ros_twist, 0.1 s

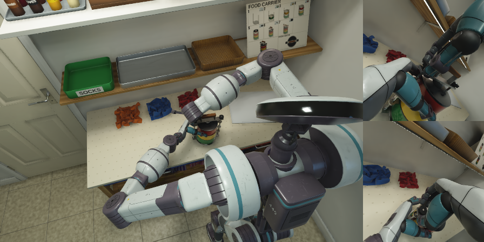R 528 142 1021, -1 0 -100, 81 -59 0, 36, tips 23 31 153, 34 86 154, 9 88 154. L 525 88 935, -13 -96 -26, -99 13 0, 115, tips 21 10 153, 30 -127 155, 6 -125 155. Base. Camera -160 389 2036, 56 -14 -81, -27 -96 -2

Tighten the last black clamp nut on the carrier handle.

right_twist: {linear: {x: 0.000, y: 0.000, z: 0.000}, angular: {x: 0.00, y: 0.00, z: 0.00}}
right_gripper: {position: 0.042}
right_thumb: {thumb_x: 0.005, thumb_y: 0.011, thumb_z: -0.005}
right_index: {index_x: 0.006, index_y: -0.026, index_z: 0.002}
right_middle: {middle_x: 0.000, middle_y: -0.010, middle_z: -0.002}
left_twist: {linear: {x: 0.000, y: 0.000, z: 0.000}, angular: {x: 0.00, y: 0.00, z: 0.00}}
left_gripper: {position: 0.100}
left_thumb: {thumb_x: 0.000, thumb_y: 0.000, thumb_z: 0.000}
left_index: {index_x: 0.000, index_y: 0.000, index_z: 0.000}
left_middle: {middle_x: 0.000, middle_y: 0.000, middle_z: 0.000}
cmd_vel: {linear: {x: 0.000, y: 0.000}, angular: {z: 0.00}}
